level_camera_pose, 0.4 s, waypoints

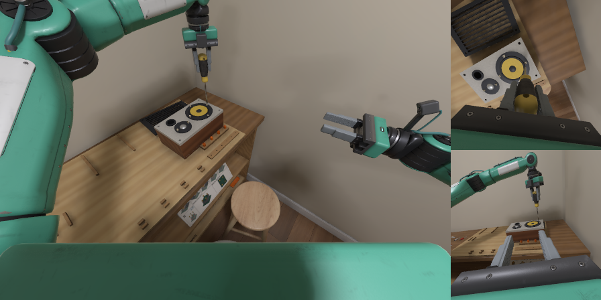R 280 271 318, -87 0 50, 50 0 87, 48. L -84 246 610, 1 100 -1, 97 0 25, 33. Base. Head 0 50. Camera 538, 0 77 63, 100 0 0
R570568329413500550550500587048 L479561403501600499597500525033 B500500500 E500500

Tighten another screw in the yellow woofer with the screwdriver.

L478561405501600500568500573000
